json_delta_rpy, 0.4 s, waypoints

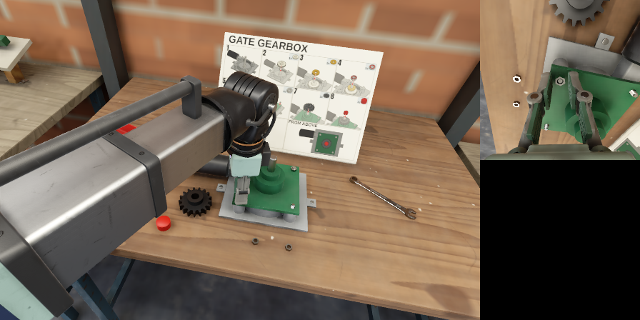R 695 51 66, 0 0 -100, 69 73 0, 21. Base. Camera 384 -172 512, 59 44 -68, 64 -76 6

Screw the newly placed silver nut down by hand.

{"arm": {"position": {"x": 0.2, "y": -0.1, "z": 0.1}, "rotation": {"roll": 0.0, "pitch": 0.0, "yaw": -0.1}, "grip": 0.00}}
